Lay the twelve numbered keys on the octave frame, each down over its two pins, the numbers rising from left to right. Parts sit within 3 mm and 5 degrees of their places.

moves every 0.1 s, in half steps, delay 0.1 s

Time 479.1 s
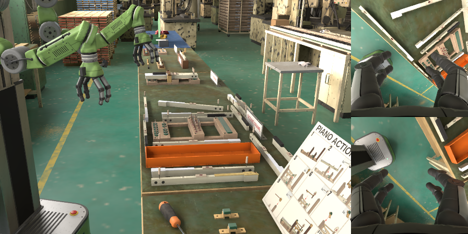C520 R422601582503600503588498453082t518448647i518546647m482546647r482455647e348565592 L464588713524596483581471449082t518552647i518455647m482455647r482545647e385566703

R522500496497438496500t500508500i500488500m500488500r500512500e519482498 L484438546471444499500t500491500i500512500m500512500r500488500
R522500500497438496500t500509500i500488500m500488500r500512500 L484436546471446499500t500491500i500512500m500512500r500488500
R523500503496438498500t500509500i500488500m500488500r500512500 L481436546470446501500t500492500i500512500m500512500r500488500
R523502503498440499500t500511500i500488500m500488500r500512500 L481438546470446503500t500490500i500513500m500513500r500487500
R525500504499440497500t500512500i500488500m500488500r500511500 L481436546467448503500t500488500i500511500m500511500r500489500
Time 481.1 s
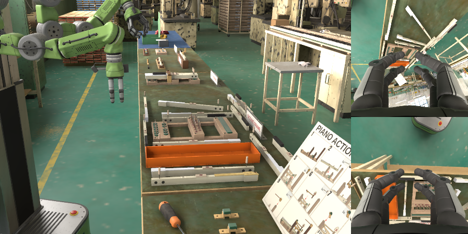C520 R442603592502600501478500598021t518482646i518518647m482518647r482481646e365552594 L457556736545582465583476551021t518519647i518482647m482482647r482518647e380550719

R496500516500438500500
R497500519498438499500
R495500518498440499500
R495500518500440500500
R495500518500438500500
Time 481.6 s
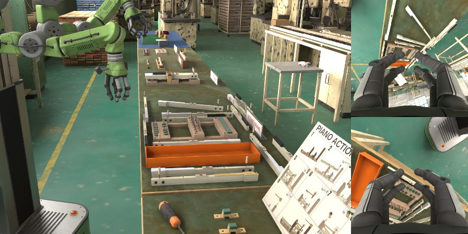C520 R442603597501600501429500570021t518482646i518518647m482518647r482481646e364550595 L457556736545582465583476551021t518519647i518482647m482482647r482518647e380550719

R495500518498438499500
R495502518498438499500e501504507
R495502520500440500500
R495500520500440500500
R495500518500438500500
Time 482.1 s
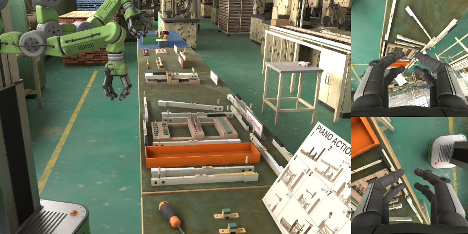C520 R442604602501600501402501521021t518482646i518518647m482518647r482481646e364549597 L457556736545582465583476551021t518519647i518482647m482482647r482518647e380550719

R495502520500438500500e503502508
R495500520500438500500e503504508
R495500520500440500500
R495500520500440500500
R494502521500440500500e501502507
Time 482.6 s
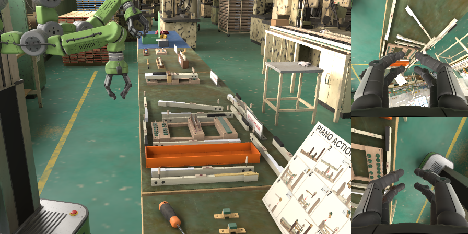C520 R441604608500600500406500465021t518482646i518518647m482518647r482481646e364549599 L457556736545582465583476551021t518519647i518482647m482482647r482518647e380550719

R493500519500440500500e501504507
R494500517500448500500
R494500512500460500500 L496498498
R496500507500476500500
hold
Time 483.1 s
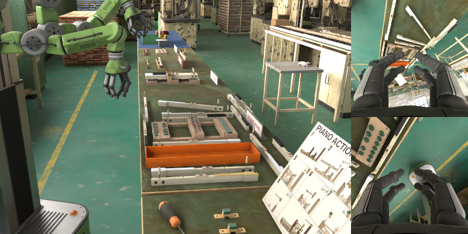C520 R440605612500600500432500427021t518482646i518518647m482518647r482481646e364549601 L457556736545582465583476551021t518519647i518482647m482482647r482518647e380550719

hold
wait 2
R496498498
R495498497 L495496497
R495498497
hold
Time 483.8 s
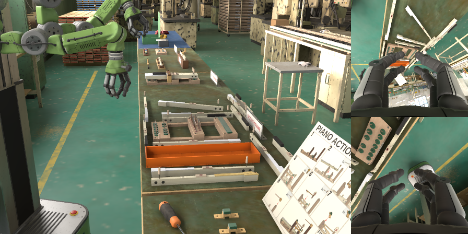C520 R440605613500600500433500426021t518482646i518518647m482518647r482481646e363548601 L456556736545582465583476551021t518519647i518482647m482482647r482518647e380550718

hold
hold
B502504496
B504510489
B508518481
R501500503 L501502503 B511525474
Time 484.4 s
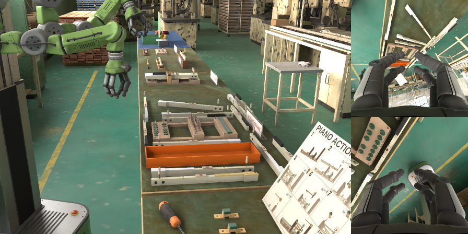C520 R440605612500600500432500427021t518482646i518518647m482518647r482481646e365548603 L459555735545582465584475549021t518519647i518482647m482482647r482518647e385550720

B515532466
B518539460
B521544454
B523548449
B525551444
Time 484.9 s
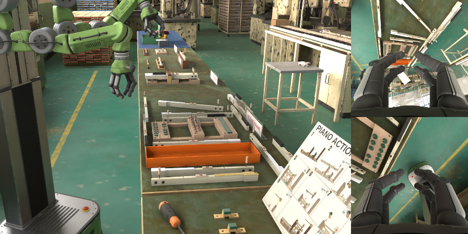C520 R447605612500600500423500436021t518482646i518518647m482518647r482481646e370548611 L481555732540582459589476539021t518519647i518482647m482482647r482518647e403550725

B527555441
B528557439
B528558438
B528558438
B528557438
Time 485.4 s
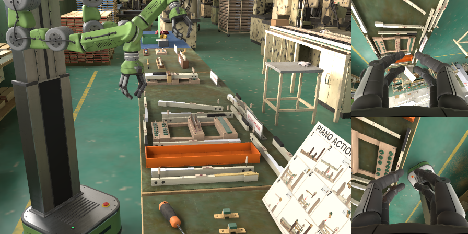C520 R458605609500600500411500454021t518482646i518518647m482518647r482481646e382548625 L517556719530582451595476518021t518519647i518482647m482482647r482518647e440550729

B527556440
B526553443
B524550447
B522545451
B519540457
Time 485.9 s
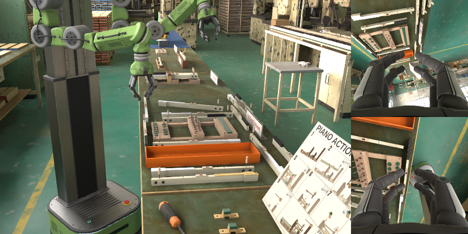C520 R468605603500600500403500476021t518482646i518518647m482518647r482481646e400548637 L552556696518582446597476495021t518519647i518482647m482482647r482518647e481550724

B516534463
B513528470
B509521478
B506514486
B503507493
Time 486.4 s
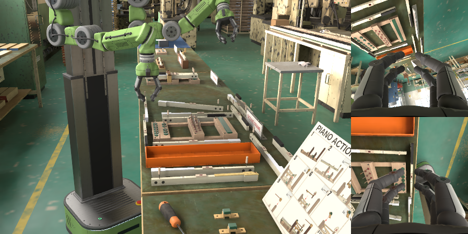C520 R473605600500600500401500487021t518482646i518518647m482518647r482481646e407548641 L566556683512582444596476485021t518519647i518482647m482482647r482518647e496550719

hold
hold
hold
hold
hold
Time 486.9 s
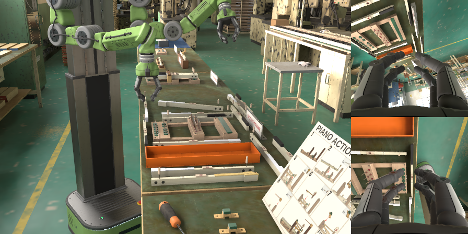C520 R472605599500600500401500489021t518482646i518518647m482518647r482481646e408548641 L566555681511582444596476484021t518519647i518482647m482482647r482518647e498550718

hold
R497506501e501506498 L497504501e501506498
R496518500e501520498 L496516500e501520498
R494534499e501536498 L494532499e501536498
R496546500e501546498 L494544499e501548498
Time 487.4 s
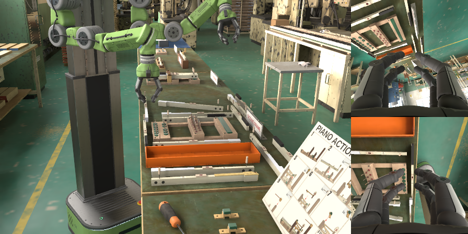C520 R473607599500600500401500488021t518482646i518518647m482518647r482481646e408550641 L567558681511582444596476484021t518519647i518482647m482482647r482518647e498552718

R497554501e501550498 L497554501e500554500
R499552502e503548499 L499552502e500552500
R499544502e501546498 L497546501e503548499
R497542501e501546498 L496542500e503546499
R496544500e501546498 L496542500e501546498
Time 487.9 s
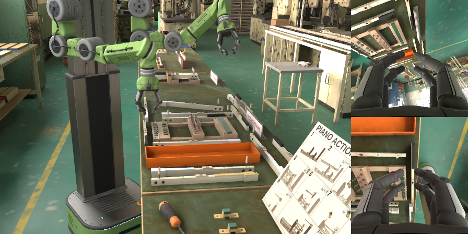C520 R473621600500600500401500488021t518482646i518518647m482518647r482481646e408565641 L567572681511582444596476484021t518519647i518482647m482482647r482518647e498568718

R496542500e501544498 L496540500e503544499
R497534501e503540499 L497532501e503536499
R497520501e504528497 L497518501e504522500
Re503512499
R497498501
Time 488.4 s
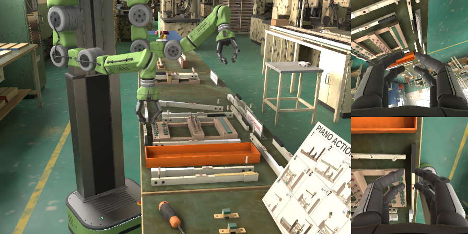C520 R473630599500600500401500488021t518482646i518518647m482518647r482481646e408574641 L567581681511582444596476484021t518519647i518482647m482482647r482518647e498575718

hold
hold
hold
R491512491
R483526485
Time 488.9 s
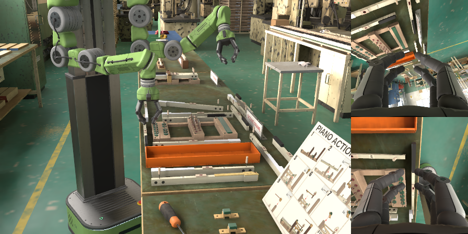C520 R473630599500600500401500488021t518482646i518518647m482518647r482481646e408574641 L567581681511582444596476484021t518519647i518482647m482482647r482518647e498575718

R480540483500502500500
R481548484
R489554490
R495556497
R498546499
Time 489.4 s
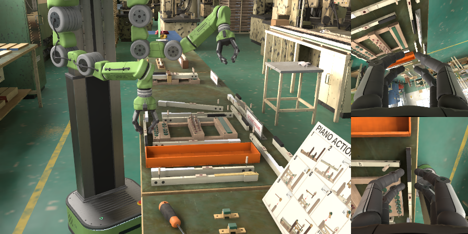C520 R469641596499600500401499489021t518482646i518518647m482518647r482481646e407579640 L567581681511582444596476484021t518519647i518482647m482482647r482518647e498575718

R498534499t500502500i500497500m500497500r500502500
R497520501t500505500i500495500m500495500r500505500
R496510503i500495500m500495500
Rt500505500i500495500m500495500r500505500
Rt500505500i500495500m500495500r500505500
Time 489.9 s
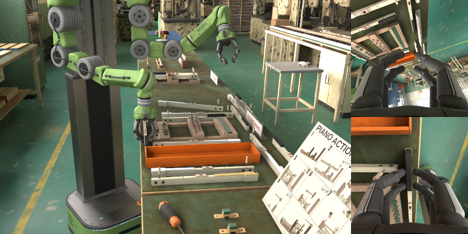C520 R470649596500600500401500489013t518486646i518515647m482515647r482485647e407582640 L567581681511582444596476484021t518519647i518482647m482482647r482518647e498575718

Rt500505500i500495500m500495500r500505500
Rt500499500i500499500m500499500r500502500
Rt500510495i500484492m500484492r500515493
Rt500521488i500469482m500470482r500529483
R496492498t500529483i500461473m500461473r500539474
R498480499t500527484m500462475r500537475
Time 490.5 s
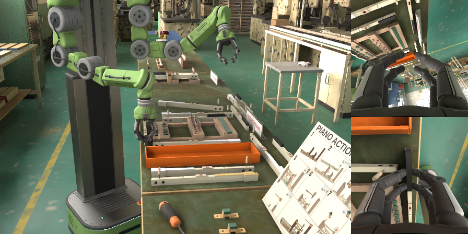C520 R470649596500600500401500489006t518489646i518511646m482510646r482489646e406582640 L567581681511582444596476484021t518519647i518482647m482482647r482518647e498575718

R497456501i500462475
R497434501
R497414501
R497412501
R497426501e508476493
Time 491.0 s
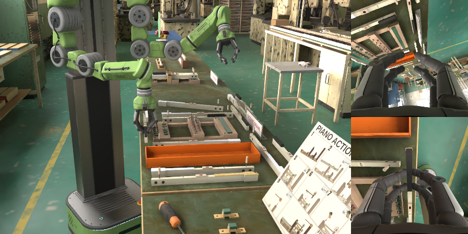C520 R469636596500600499401500489005t518490646i518510646m482510646r482490646e406577640 L567581681511582444596476484021t518519647i518482647m482482647r482518647e498575718

R497448501e508488493
R497472501
hold
hold
hold
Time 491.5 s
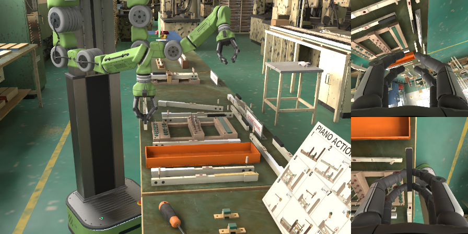C520 R469624596500600500401500489005t518490646i518510646m482510646r482490646e407574640 L567581681511582444596476484021t518519647i518482647m482482647r482518647e498575718

R511478510503516499500
R523458521503534499500
R532466530501548498500
R537488537501558498500
R541498539501562498500
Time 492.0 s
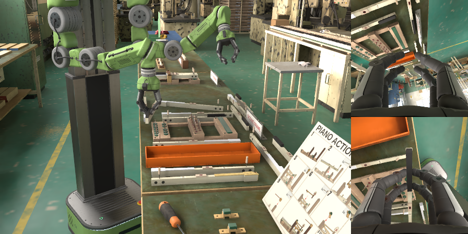C520 R476619601501600500402501522005t518490646i518510646m482510646r482490646e411573640 L567581681511582444596476484021t518519647i518482647m482482647r482518647e498575718

R541498539502562496500
R541498539502564496500
R541498539504564497500
R541498539504562497500
R541498539504562497500
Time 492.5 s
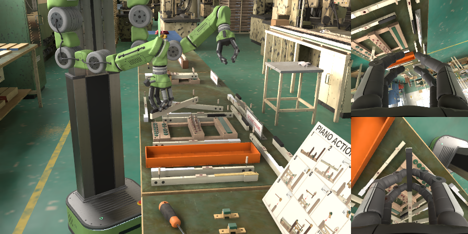C520 R487619611502600501427501568005t518490646i518510646m482510646r482490646e417575642 L567581681511582444596476484021t518519647i518482647m482482647r482518647e498575718

R541498539502562496500
R541498539502562496500
R539498538504562497500
R537502534504558497500
R524520523502540496500
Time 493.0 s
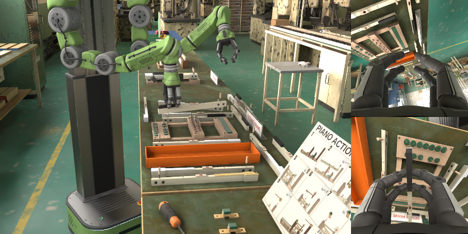C520 R499619621504600501475500597005t518490646i518510646m482510646r482490646e425578644 L567581681511582444596476484021t518519647i518482647m482482647r482518647e498575718

R510536512501520498500
R502528505501508498500
hold
hold
hold
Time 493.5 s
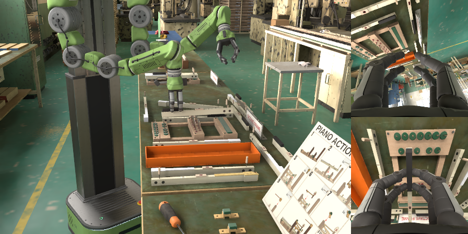C520 R502625623504600501490500599005t518490646i518510646m482510646r482489646e427582645 L567581681511582444596476484021t518519647i518482647m482482647r482518647e498575718

R497512501
R497526501
R497530501
R497524501501498498500
R497512501
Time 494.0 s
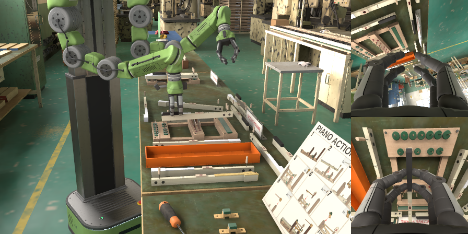C520 R502630623504600501489500599005t518490646i518510646m482510646r482489646e427584645 L567581681511582444596476484021t518519647i518482647m482482647r482518647e498575718

hold
hold
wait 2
R497500501
R498502499
R498504499
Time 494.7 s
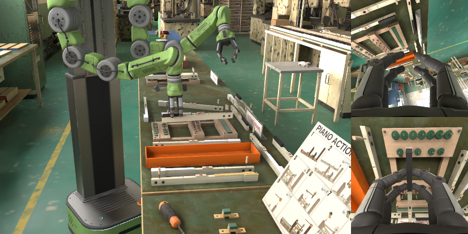C520 R502631623505600501489500599005t518490646i518510646m482510646r482489646e427585645 L567581681511582444596476484021t518519647i518482647m482482647r482518647e498575718

R496506500
R496508500
R497508501m500463475r500537474
R497506501
R497508501
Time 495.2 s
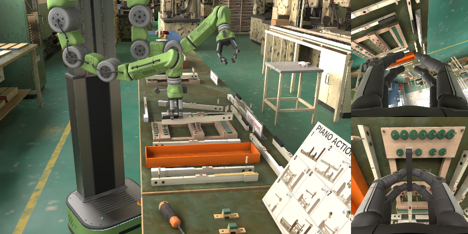C520 R502634623505600501489500599005t518490646i518510646m482510646r482490646e426586645 L567581681511582444596476484021t518519647i518482647m482482647r482518647e498575718

R497508501
R497508501
R497508501
R497508501
R497508501
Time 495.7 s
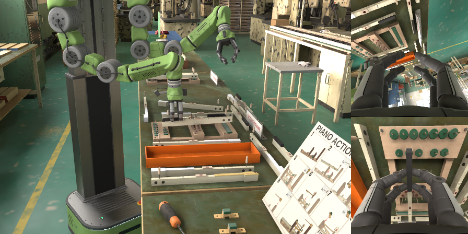C520 R502636623505600501489500599005t518490646i518510646m482510646r482490646e426587646 L567581681511582444596476484021t518519647i518482647m482482647r482518647e498575718

R497508501
R496508500
R497508501
R497506501500500500500
R497502501499500502500
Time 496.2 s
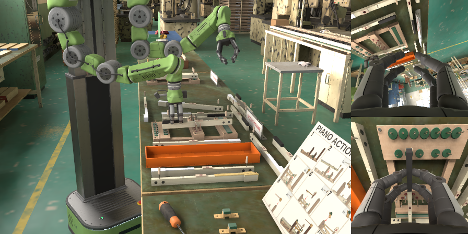C520 R502639623504600501489499599005t518490645i518510646m482510646r482490646e426588646 L567581681511582444596476484021t518519647i518482647m482482647r482518647e498575718

R497502501
R500502500499500502500
hold
hold
hold
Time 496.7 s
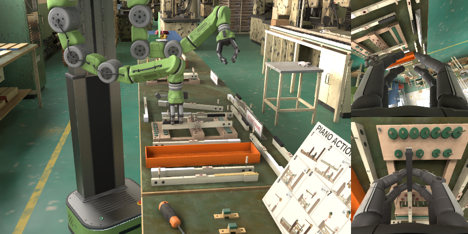C520 R502640623502600500489500599005t518490645i518510646m482510646r482490646e427587646 L567581681511582444596476484021t518519647i518482647m482482647r482518647e498575718

R497500501500500500500t500514494i500479490m500479490r500521490
Rt500499500i500499500m500499500r500501500
R497498501i500501500m500501500r500499500
Rt500499500i500501500m500501500r500499500
Rt500499499i500501499m500501499r500499499
Rt500498499i500502499m500502499r500498499
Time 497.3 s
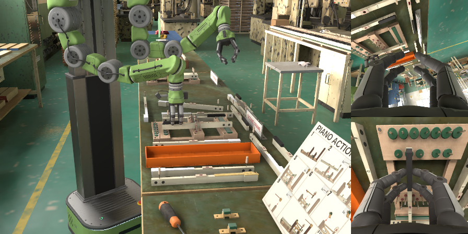C520 R502640623502600500489500599010t518487646i518513647m482513647r482487647e427587646 L567581681511582444596476484021t518519647i518482647m482482647r482518647e498575718

Rt500494500i500506500m500506500r500495500
Rm500506500r500495500
Rt500496501
Rm500502500
hold
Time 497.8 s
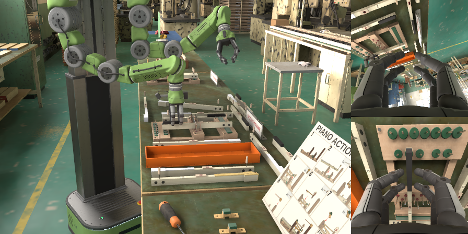C520 R502640623502600500489500599022t518481646i518519646m482519646r482482646e427587646 L567581681511582444596476484021t518519647i518482647m482482647r482518647e498575718

hold
R495462497 L513526513511494505500
R488426492500502500500e504488497 L530554529521490511500e513486496
R467416468499506497500e505496494 L543576540529486514500e521486493
R442424442498512495500 L551590546535482515500
R420444424497516492500 L553596549538478513500
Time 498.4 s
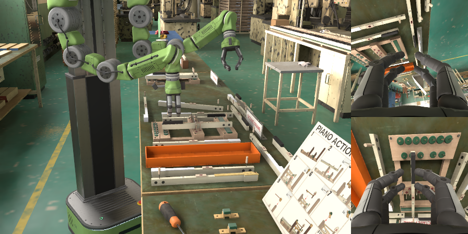C520 R496625617505600499493501600022t518481646i518519646m482519646r482481646e424587643 L576596689506592462599489490021t518519647i518482647m482482647r482518647e503573717

R405460418496518491500 L553594551539478511500
R396468418496520491500 L548598551536480509500
R394468422496520491500 L543602548532482507500t500498500i500502500m500502500r500498500
R399468420496522491500 L538604544530482506500t500496499i500507498m500507498r500493498
R406466415496522489500 L533600537525486504500t500498500i500502500m500502500r500498500
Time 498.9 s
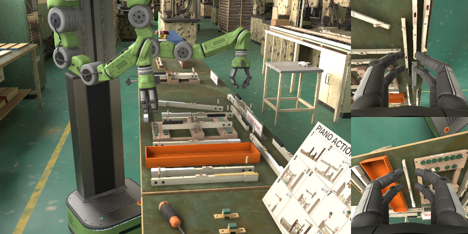C520 R473616597513599495509504599022t518481646i518519646m482519646r482481646e409589640 L588621702501599490600500504020t518518646i518483647m482483647r482518647e511576715

R416464404497524487500 L520586522518492500500
R424464397497524487500 L509564509508496497500r500502501
R423462396497526487500 L501532503
R415460401496526485500 L497508501i500499500m500499500
R406460410497524483500
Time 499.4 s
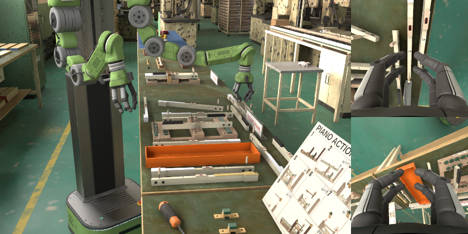C520 R453607571523597489532503595022t518481646i518519646m482519646r482481646e400588632 L592638706499600500600501509017t518517647i518484647m482484647r482516647e516581714

R402460419499524484500 L495498502
R397460428499526484500
R392460434499526484500
R387460445500526482500
R382460454500526482500
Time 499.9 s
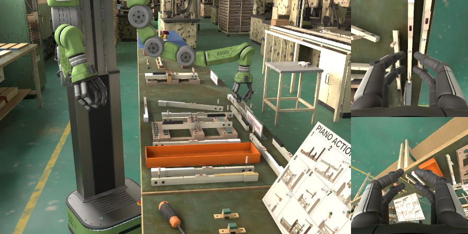C520 R423595549536591481555496584022t518481646i518519646m482519646r482481646e386585620 L592638706500600500600500509017t518517647i518484647m482484647r482516647e515582714

R377460465503526481500
R376458475503524481500
R376458489504524479500
R377460499504524479500
R395466503504520484500
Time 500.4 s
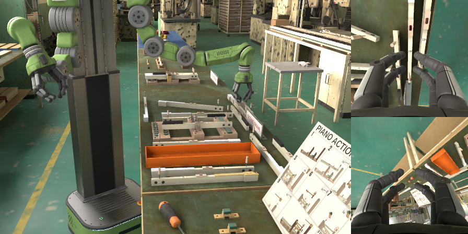C520 R391584543548584474570482569022t518481646i518519646m482519646r482481646e370580619 L592638706500600500600500509017t518517647i518484647m482484647r482516647e515582714

R420474502504514488500e467466512 Le501502498
R457486501504508493500e484478505
R487496500501504498500e497494501
hold
hold
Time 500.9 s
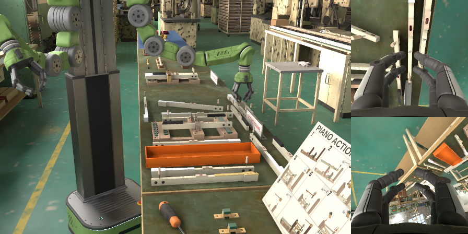C520 R381581543551581472573476563022t518481646i518519646m482519646r482481646e365575621 L592638706500600500600500509017t518517647i518484647m482484647r482516647e515582714

L499498502
R496498503
L497506501
L498522499
L501536498
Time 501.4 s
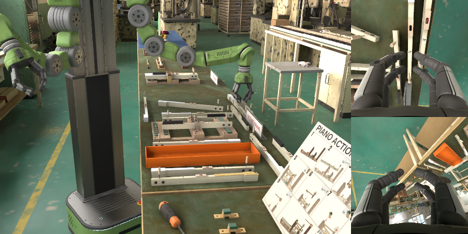C520 R381581544551582472574476563022t518481646i518519646m482519646r482481646e365575621 L592639706500600500600500510017t518517647i518484647m482484647r482516647e515582714

L500546500500498500500
L498544499
L497538501
L499524502t500495500i500505500m500505500r500495500
L499512502
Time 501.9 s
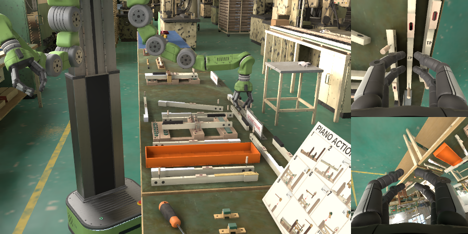C520 R381581543550582472574476563022t518481646i518519646m482519646r482481646e365575621 L592650706499600500599501510017t518516647i518484647m482484647r482516647e515585714

L497504501t500495500i500505500m500505500r500495500
Lt500500499i500501500m500501500
Lt500490495i500515493m500515493r500484493
Lt500479489i500530483m500530483r500470483
Lt500472484i500539474m500539474r500461473
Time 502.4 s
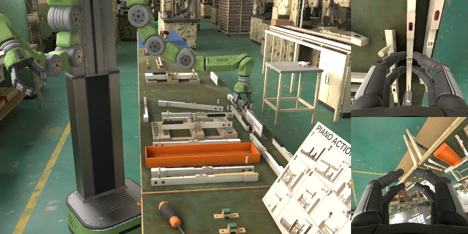C520 R381581543550582472574476563022t518481646i518519646m482519646r482481646e365575621 L592652706500600500599500510007t518511646i518488646m482488646r482511646e515586714

Lr500462474
L499494502t500474485r500463475
L499486502
L497468501
L497444501
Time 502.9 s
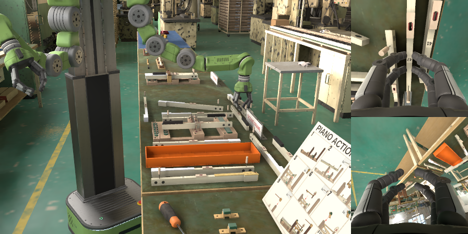C520 R381581543550582472574476563022t518481646i518519646m482519646r482481646e365575621 L592649706500600500599500510006t518510645i518489646m482489646r482510646e515585714

L497422501
L498410499
L500416500
L499436502
L497460501
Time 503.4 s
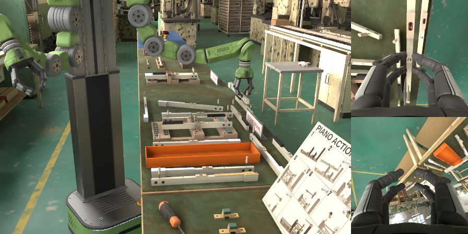C520 R381581543550582472574476563022t518481646i518519646m482519646r482481646e365575621 L592630706501600500599499510006t518510645i518489646m482489646r482510646e516580714

hold
hold
hold
hold
hold
L482480478500486500500
